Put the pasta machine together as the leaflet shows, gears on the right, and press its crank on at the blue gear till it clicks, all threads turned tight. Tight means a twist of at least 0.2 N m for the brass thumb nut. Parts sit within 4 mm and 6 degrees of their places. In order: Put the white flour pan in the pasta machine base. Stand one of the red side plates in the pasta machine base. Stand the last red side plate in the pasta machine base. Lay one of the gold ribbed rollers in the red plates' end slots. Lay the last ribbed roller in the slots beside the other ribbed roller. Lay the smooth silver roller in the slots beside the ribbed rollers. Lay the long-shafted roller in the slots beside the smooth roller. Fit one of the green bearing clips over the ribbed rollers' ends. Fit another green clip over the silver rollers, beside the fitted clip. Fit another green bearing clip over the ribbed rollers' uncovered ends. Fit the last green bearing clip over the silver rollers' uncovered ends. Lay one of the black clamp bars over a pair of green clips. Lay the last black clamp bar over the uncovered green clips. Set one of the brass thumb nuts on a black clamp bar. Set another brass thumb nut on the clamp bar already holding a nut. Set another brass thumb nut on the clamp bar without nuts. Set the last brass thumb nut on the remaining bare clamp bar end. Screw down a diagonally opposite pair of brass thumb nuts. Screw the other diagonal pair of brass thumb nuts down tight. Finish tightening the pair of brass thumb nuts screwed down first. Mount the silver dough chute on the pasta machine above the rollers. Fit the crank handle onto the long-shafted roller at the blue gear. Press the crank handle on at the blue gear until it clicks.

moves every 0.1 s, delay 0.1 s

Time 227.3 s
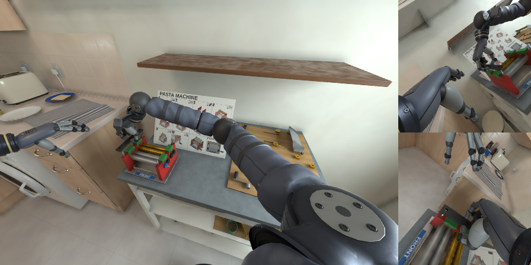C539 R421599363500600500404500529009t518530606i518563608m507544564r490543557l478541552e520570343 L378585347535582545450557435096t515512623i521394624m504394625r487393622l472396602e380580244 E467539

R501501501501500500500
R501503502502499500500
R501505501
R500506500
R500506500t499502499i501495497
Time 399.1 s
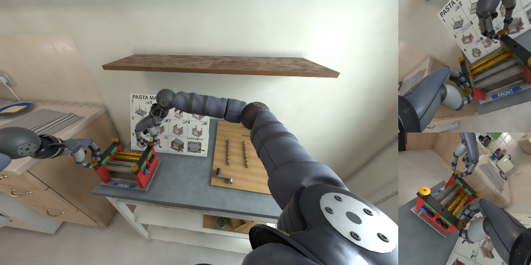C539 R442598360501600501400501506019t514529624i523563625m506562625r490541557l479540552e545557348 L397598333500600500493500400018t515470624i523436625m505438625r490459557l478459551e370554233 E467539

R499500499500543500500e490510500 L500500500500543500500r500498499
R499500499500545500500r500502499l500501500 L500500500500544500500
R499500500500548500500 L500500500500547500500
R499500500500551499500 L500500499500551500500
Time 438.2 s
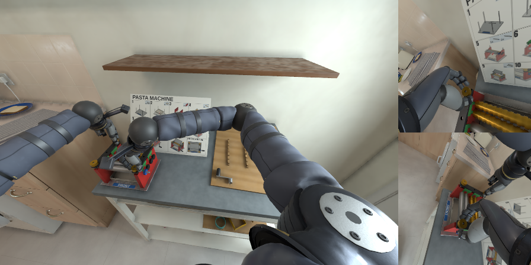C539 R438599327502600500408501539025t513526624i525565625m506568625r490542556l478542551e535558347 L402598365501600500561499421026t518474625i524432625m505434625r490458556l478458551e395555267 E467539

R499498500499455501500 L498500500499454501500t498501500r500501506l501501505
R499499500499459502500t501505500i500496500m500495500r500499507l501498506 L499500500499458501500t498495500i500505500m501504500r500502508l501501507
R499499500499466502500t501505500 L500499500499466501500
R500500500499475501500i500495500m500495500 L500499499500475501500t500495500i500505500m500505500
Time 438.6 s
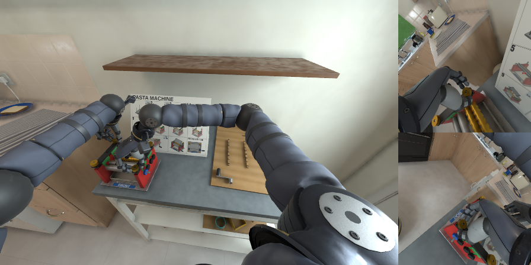C539 R438599327500600500404501473025t514527624i524567625m506566625r490540561l479539556e539559348 L402598366501600500597499475025t515474625i524434625m506433625r490459563l479461557e413553279 E467539

R499499499500487500500t500499500i500495500m499500500 L500499498500487501500t501500500i500505500m500500501l500500501
Rt500502500i500499500m500499500 Lt501496499i499501499m500501499
R500500499500500500500t501507498i499498499m500497499r500501499l500500499 Lt501491498i499503499m500504498r500500499l500500499
Rt501510498i499498499m500496499r500500497l501500497 Lt501489497r500500497l500500497
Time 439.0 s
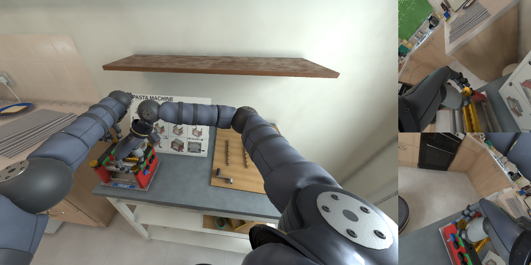C539 R438598327500600500412500452021t515527625i524563626m506564625r490540566l479539560e536561347 L402598365500600500600500497021t515472625i524437626m506436626r490460566l479461559e426552283 E467539

Ri499497499 Li499504499l501500497
Rt501509498i500496499m500496498r500500497l501500497 Li499505499r500500497l501499497
R499500499i500495499r500500497l501500497 L498500499m500504499r500500497
Rr500500497 L498500499r500500497l500500498
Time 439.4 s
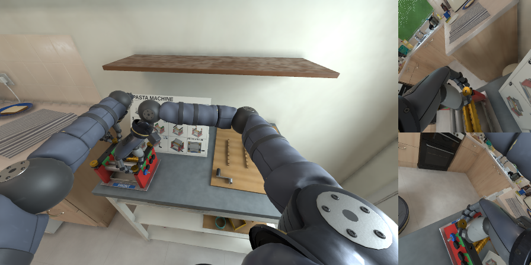C539 R438599327500600500412500452019t515529624i524563625m506563625r490540563l479539557e536561347 L402598365500600500600500497019t515470624i524437626m506436625r490460563l479461556e426552283 E467539

Rr500500497l500500498 Lt500489498r500500497l500500498
Rt501510498m500496499r500501497l500500498 Lt501488497i499505498l500500498
Rl500501498 Lt501487496m500504498r500499497l500499498
R499500499500501500500t502511497i499495498m500495498r500501498 Lt501485496i499506498
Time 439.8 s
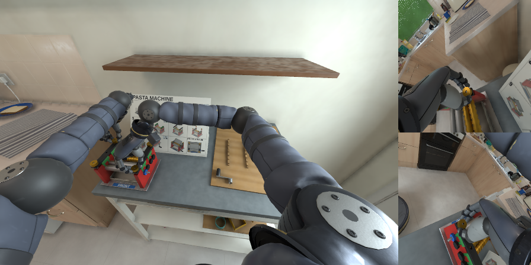C539 R438599327500600500412500452019t515529624i524563626m506563625r490540559l479539554e536561347 L401598365500600500600500497019t515471625i524438625m506437625r490460559l479460553e425552283 E467539

R499500499500509500500t503519494i498491497m499491497r499501499l500501499 L498500499500509500500t502476492i498510497m499509497r500499499l500499499
R500500499500519500500t504528489i498487495m499487494r499501499l500501499 L498500499500519500500t503468488i498515495m499513495r499498499
R499500499500526500500t505530488i498486495m499486494r500501499e510489501 L498500499500526499500t503469487e455502482
R499500499500529500500i497486495m499486493r500501499l500501499 L498500499500530499500t503468487i498516494l500499499
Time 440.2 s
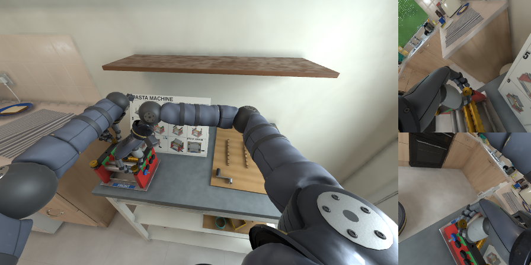C539 R438599327500600500406500465017t513530624i524562625m506562625r490541557l479541552e538560347 L401598365499600500599501484017t515470624i524438625m506439624r490459557l478459552e416553280 E467539

R499499499500526500500r500501499 L499500500500527500500t501468487r500499499
R499499499500515500500t509530487r500501499 L499500500500515500500t499469487
R499499500
Lt495470487i496516494
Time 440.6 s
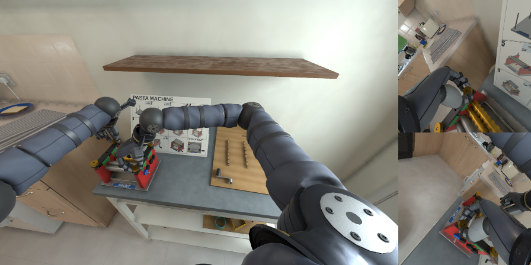C539 R438599327500600500400500499016t511531624i523562625m505562625r490542556l478542551e540557348 L401599365499600500587500451015t520469624i525438625m505441624r490457556l478458551e404555274 E467539

hold
hold
R499499500500513500500 L499500501501504499500t494470487
R499500500500526500500t510530488i498486495 L499500501501507499500
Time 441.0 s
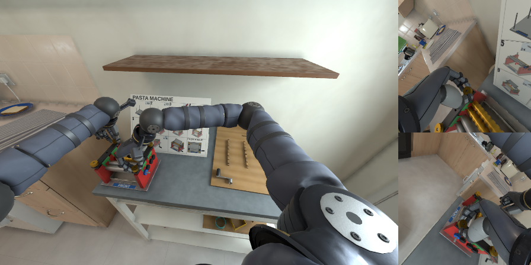C539 R438599327500600500400500499016t512531624i523562625m505562625r490543556l478542551e540557348 L401599365500600499587500451015t520469624i525438625m505440624r490457556l478458551e404555274 E467539

R498500499501531499500 L499500501500509500500
R499499500500530499500 L499500501500508500500t493470487m501509496
R499499500500519500500 L499500501500505500500
hold
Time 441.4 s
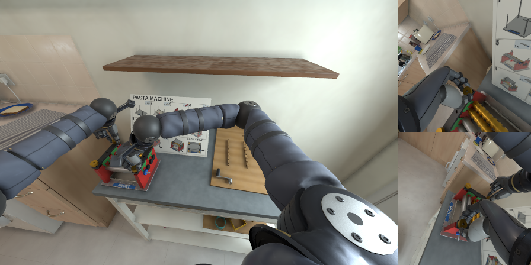C539 R438599327500600500408500539016t512531624i523562625m505562625r490543556l478542551e536556348 L401599365500600500582500442015t519469624i525438625m505440624r490457556l478458551e401555272 E467539

hold
Lt494470487
R499499500500503500500 L499500501501501499500
R499500500500514500500e490496499 L499500501501504499500
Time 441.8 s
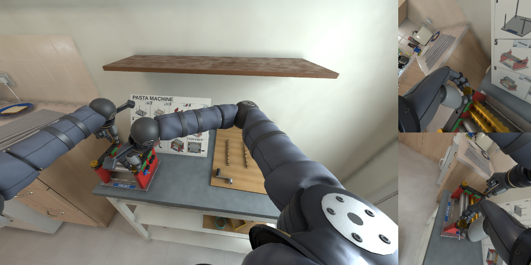C539 R438599327500600500410500544016t512531624i523562625m505562625r490543556l478542551e535556348 L401599365499600499581500441015t517469624i525438625m505440624r490457556l478458551e401555272 E467539

R499500500500525500500 L499500501500506500500
R499499500500530499500 L499500501500507500500
R499499500500529499500 L499500501500507499500
R499499500501519500500t511530488i498485495 Lt494470487
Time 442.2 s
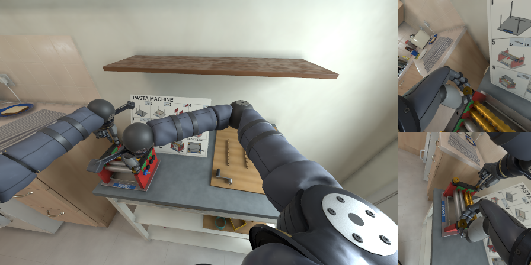C539 R438599327500600500428500569016t512531624i523562625m505562625r490543556l478542551e529555347 L401599365499600500577500436015t516469624i525438625m505440624r490457556l478458551e399556271 E467539

hold
R500500500500502500500
hold
hold
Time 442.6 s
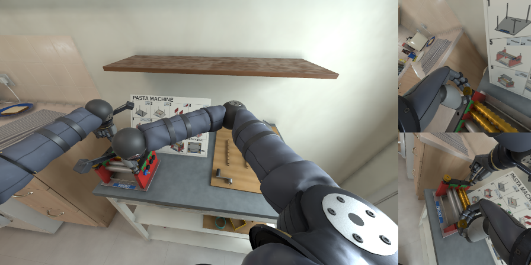C539 R438599327499600500440499580017t513530624i524561625m505562625r490543556l478542551e525555346 L401599365500600500575500434015t513469624i525438625m505439625r490457556l478458551e398556270 E467539

R499500500500497499500t508523492i497489496m500489496 L499500500500499500500t498477492i497512496m500508497
R499500500500494499500t503508498i499496499m500496499e504497501 L499500500500497500500t499492498i499504499m500503499
R500500501500491500500t495498500i501501500m500501500 L499500500500495500500t500501500i500499500m500499500e503496502
R501500500500486500500t495497500i501503500m500502500 L499500500500494500500t500502500i500498500m500498500
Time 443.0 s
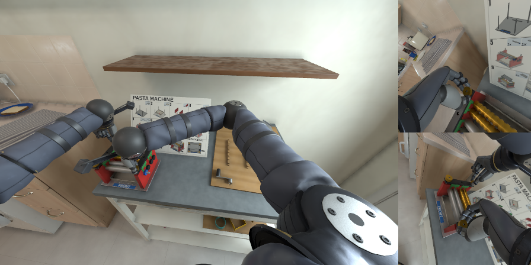C539 R438599327500600500436500577016t519531624i524561625m505563625r490543556l478542551e525555346 L401599365500600500576500435016t512470624i525438625m505439625r490457556l478458551e399556271 E467539

R501500500500472500500t495497500i500504500m500504500 L499500500500493500500t500503500i500497500m500496500
R500501500499459500500t497496500i500504500m500504500 L500500500500490500500t500503500i500496500m500495500
R501500501499454500500t499495500i500505500m501505500r500500503l500500503 L501500501500482500500t502505500i499495500m500494501r500502504l501502502
R501499501500454501500t501497500m501503500r500499504l500499503e520496501 L501500501500474500500t502503500m501496501r500501504l500501503
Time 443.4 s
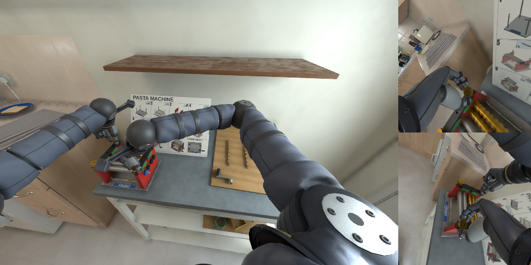C539 R438599327501600500408501538026t514526624i524566625m505567625r490543556l478542551e537556348 L401599365500600500585500448025t512474625i525433626m505434625r490457556l478458551e404554274 E467539

R500500500500455501500t501499500i499502500r500498507l501498506 L501500500500473500500t502501500m501498500r500500505l501502505
R500499500500457501500r500499504l500499503 L500499499500476500500m501499500r500501505l500501503
R499500500499463501500r500501503l500500503 L500500500500480500500r500500503
R499500500499470501500t501502500i500499500m500499500r500499504l500499503 L500500500500483501500t501498500i500501500m500501500r500501504l500501504
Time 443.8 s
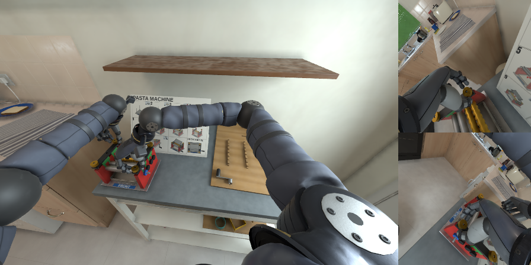C539 R438599327500600500403500474031t514524624i524569625m506569625r490541563l478540557e538558348 L401599365501600500599499483030t514476625i524430626m506431625r490459563l478460556e418554281 E467539

R500500500500481500500t501506500i500495500m500495500r500499503l501499503 L500499500500489501500t501494500i500506500m500505500
R500499500500492500500t500505500 Lm500505500
R500500499t500505500i500495500m500495500 L500499499500499500500t500495500i500506500m500505500
Rt500499500i500495500m500495500 Lt500501500i500506500m500505500
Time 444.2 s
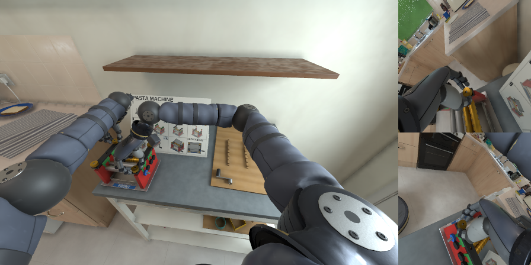C539 R438599327500600500412500453023t515528625i524565625m506566625r490540566l479539560e536559347 L401599365500600500600500497023t515472625i524435626m506435625r490460566l478461559e424553283 E467539

Ri500495500m500495500 Li500506500m500506500
Ri500495500m501500500 Lt500490497i499504498m500503498
Rt501509498i499497499m500497498 Lt502476493i498507497m500506496r500500497l501499498
Rt502521494i499493497m500492496r500500498l500500498 Lt503466487i497512495m499511494
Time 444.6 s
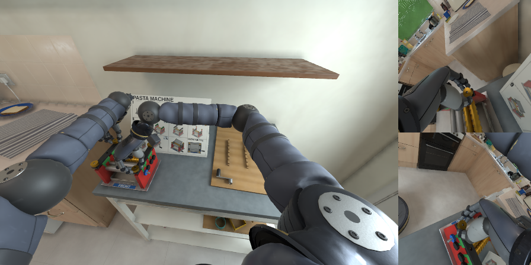C539 R438599327500600500412500453021t515526625i524560626m506562626r490540566l479539560e536559347 L401599365500600500600500497019t515473625i524440626m506439626r490460566l478461560e425553283 E467539

Rt502525492i498491496m499489495r500500497 Lt503467487i497514495m499513494r500500497l501499497
Rt502522493l501500497 Li497515494m499514493r500500497
R500499500500507500500i498490496r500500497 L498500500500507500500m500514494r500500497l500500498
R500499500500518500500r500500497l501501497 L498500500500518500500m500513494r500500497l500500498
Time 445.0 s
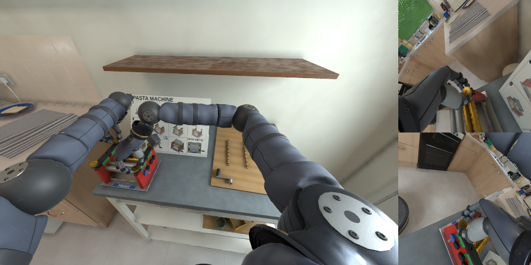C539 R438600327500600500412500453017t515529624i524560625m506562625r490540563l479539557e536559347 L401599365500600500600500497016t515469624i524438625m505439625r490460562l479460556e425553283 E467539

R499500500500526500500t503522492m500488495r500500497e508486501 L499499499500526500500r500500497l500500498
R499500500500530500500t504525491i498488496m500486494r500500497l500500498 L499500500500530500500e457501479
R499499501500527500500t507527490m500486494r500500497l500500498 L499500500500528499500t498469487r500499497l500499498
R499499501500516500500t509529488i497487495m499484492l500500498 L499500500500517499500
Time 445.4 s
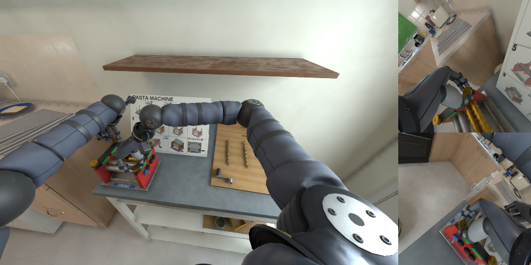C539 R438599327500600500401500485016t510530624i524559625m506562625r491540560l479540554e540554348 L401599365499600500593500464016t520470624i523438625m505440624r490460559l479460554e408554277 E467539

Rt512530488m498483492r499501498l500501498 Lt493469487i498517494m500510495l500499498
hold
Rt514530488l500501499 Lt491469487r499499499l500499499
R499499502500503500500r500501499l500501499 L500500501500504500500
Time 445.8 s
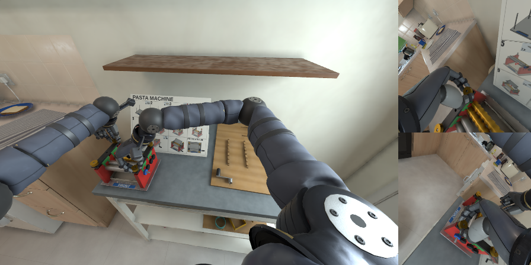C539 R438599327500600500400500499014t509531623i525558625m505562625r490541557l479541552e540553348 L401599365500600500587500451015t523469624i523438625m505441624r490459557l478459552e403554274 E467539

R499499502500509500500 L500500501500513500500t489470487i498516494r500498499
R499499501500512500500 L500500500500518500500
R499499501501508500500t514530488i496487495m501485493r500502499 L499500500500513500500
hold
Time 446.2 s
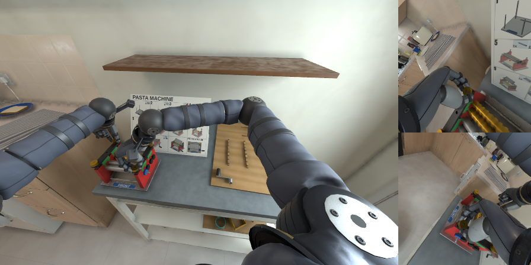C539 R438599327500600500401500510015t510531624i525558625m504562625r490542556l478541551e540553348 L401598365500600500578500437015t521469624i524438625m505440624r490457556l478458551e399555271 E467539

R499499501500501500500 Lt489470487
hold
R499499501500503500500t514530488i497485494 L499500500500504500500
R499499501500509500500 L499500500500517500500t488470486
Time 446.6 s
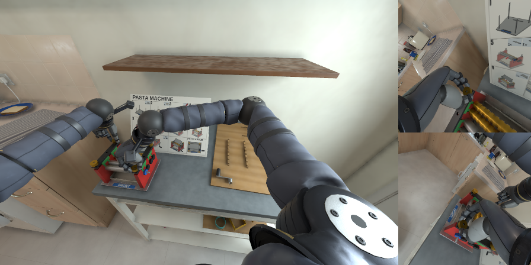C539 R438599327499600500401499511015t511530624i524559625m506562625r490543556l478542551e539552348 L401598365500600500576500435015t520469624i524438625m505440624r490457556l478458551e399555271 E467539

R499499501500513500500 L499500500500524499500
R499499501500510499500 L498500499500516499500
L498500499500506500500
R500499501500501500500t514530487m499484492 Lt488471487
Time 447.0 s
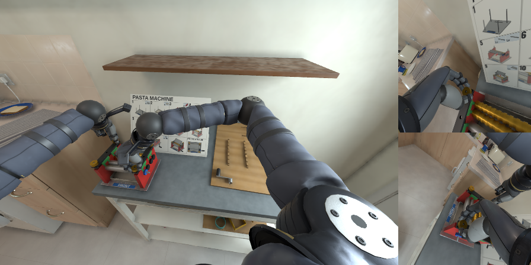C539 R438599327500600500403500524015t512530624i525559625m506562625r490543556l478542551e538552348 L402599365500600500560500420015t519469624i524438625m505439625r490457556l478458551e395556267 E467539

L497500499500501500500
R499500500500503500500 L496499499500504500500i497513495m501514494e496498496
R499500500500511499500t514530487i495484493m501485493 L496500499500514500500e491497492
R499499501500516499500 L496500498500520500500e489501491
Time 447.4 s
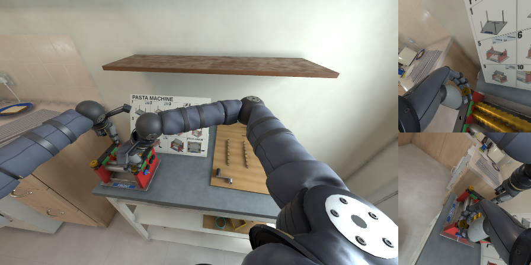C539 R438599327499600500403499525015t513531624i525559625m504561625r490543556l478542551e538552348 L402598365500600500557500418015t518468624i524440625m505437625r490457556l478458551e394556267 E467539

R499499501501511500500 L496499498500514500500
hold
R500500500500501500500
L498500500500501500500t500473489
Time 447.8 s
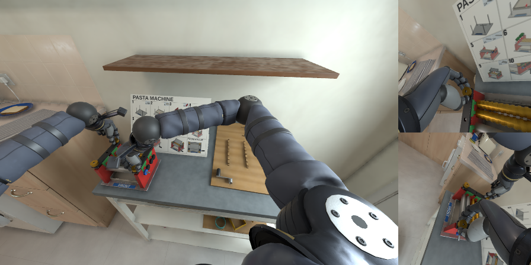C539 R438599327499600500408499539016t515530624i524560625m506562625r490543556l478542551e536552348 L402599365500600500541500409015t508468623i524439625m507437625r490457556l478458551e391556264 E467539

hold
Rt508520493i497489496m500490496 L497500500500500500500t500482494i498509497m500510496
R499500500500498500500t502505499i499497499m500497499 L497500500500497500500t500496499i500502499m500502499
R499500500500494500500t500499500i500501500m500501500 L498500499500493500500t500501500i500499500m500499500
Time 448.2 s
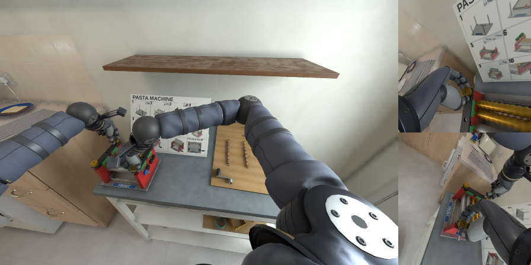C539 R438599327499600500408500538016t515530624i524560625m506562625r490543556l478542551e536552348 L402599365500600500541500409016t509469624i525439625m507437625r490457556l478458551e391556264 E467539

R500500500500490499500t500498500i500503500m500502500 L498500499500490500500t499502500i500497500m500497500
R500500500500485499500t501497500i500504500m500504500 L498500500499483500500t499503500i499497500m500497500
R500500500500475500500t501496500i500506500m500505500r500499501l500500501 L499500500499467500500t500505500i499496500m500495500r500501501l500500501
R500500500500467500500t500495500i500506500m500506500r500498504l500499503 L502500500500454500500t503505500i499495500r500502504l501502503
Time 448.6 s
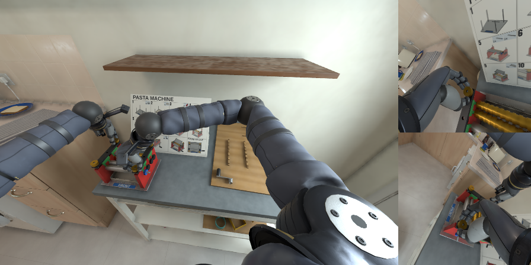C539 R438599327501600500401501513025t515526624i524565625m506566625r490543556l478542551e539553348 L401599365501600500567499426024t508473624i524434625m507433625r490457556l478458551e397555269 E467539

R501500501499466501500t500498500m501503500 L502499501500452501500t505503500l501503504e542492528
R501500500499468501500r500499506l501498505 L501499501500455501500t505501500r500501506l500501504
R500500500500471500500i499500500l500500503 L500499500500462501500r500501505l500500503
R499500499501475500500t500503500i499497500m500497500r500499506l501499505 L501500499499472500500t502498501i500502500m500503500r500501506l501501505
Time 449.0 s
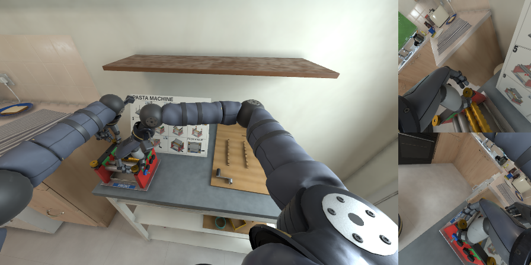C539 R438599327500600499404500470031t515524624i524569625m506570625r490541562l479540556e539555348 L401599365500600500597500476030t513476624i524431625m507431625r490459562l478460556e410553277 E467539

R499499499500484501500t500505500i500495500m500495500 L501500499499484500500t501496501i500505500m500505500
Ri500495500m500495500 L501500499500494501500t501496500m500505500
R500500500500499500500t500504500i500495500m500494500 Lt501494500i500505500m500505500
Rt500499500i500495500m500495500 Lt501500500i500505500m500505500
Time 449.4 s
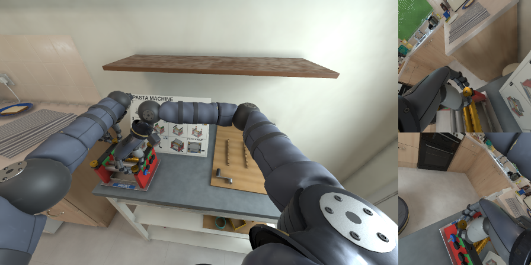C539 R438599327499600499412499453022t515527624i524564626m506565626r490540566l479539560e536558347 L401599365500600500600500497023t514473625i524435625m507436625r490460566l479461560e424552283 E467539

Ri500494500m500499500 Li500505500m500506500
R500500500t500505499i500498499m500498499 Lt500497499i500501500m500501499
Rt501518496i499495498m499493497r500500498l500500498 Lt501486497i499503499m499504498r500500499l500499499
Rt502522494i498493497m499490496r500500497l500500497 Lt502474492i498508497m499509496r500500497l500500498
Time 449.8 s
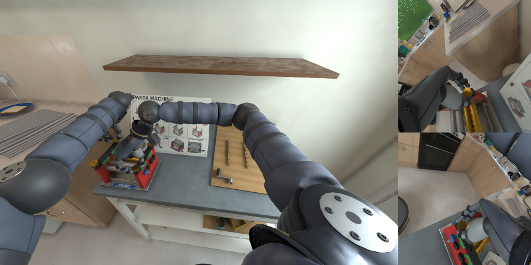C539 R438599327500600500412500453020t515527624i524561625m506562626r490540566l479539560e536558348 L401599365500600500600500497020t515474625i524438626m507439625r490460566l479461560e425553283 E467539

Rt502521493i498491497r500500497l501500497 Lt504466487i497514494m499514493l501500497
R499500500500501500500t502521492i498490496m500489495r500500497l501501497 Lt504468487i498515494r500500497l501500497
R499500500500509500500t503522492i498489496r500500497e505492501 L499500500500509500500i498516494m499515492r500500497
R499499500500520500500t503525491i498488496m500487495r500500497l500500498 L499499500500520500500m499515493r500500497l500500497e460501486
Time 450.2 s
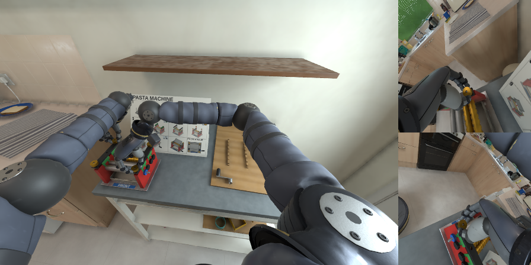C539 R438599327500600499411499454017t515529624i524560625m506561625r490540562l479540555e536558347 L401598365500600500600500495016t513470624i524439625m506439625r491460563l479461556e424552283 E467539

R499499500500527499500t504528489i497487495m499486493r500500497l500500498e508488501 L499499500500527499500t506469488r500500497
R499500500500530500500t507530488i497486495m499485493l500500498 L499500501500530499500
R500499501500526501500r500501497l500501498 L501499501500526500500t503468487m499511495r500499497l500499498
R500499501500514500500t512530488 L501499502501514500500
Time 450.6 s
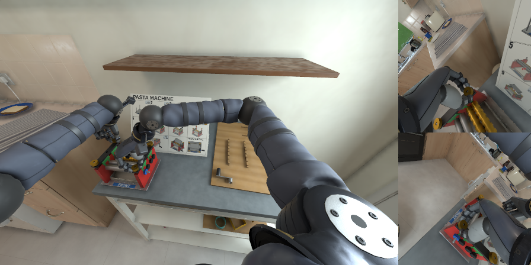C539 R438598327500600500400500492016t508530623i523559625m506562625r491540559l479540553e540552348 L401598365500600499591500458015t519471625i524438625m506443624r491460559l479461554e407553276 E467539

L501500502501505499500t498468487m500509496l500499498
Rt515530488i498488495r499501499l500501499 Lt497469487i497518493m500508496r499499499l500499499
L501500502500501500500
hold
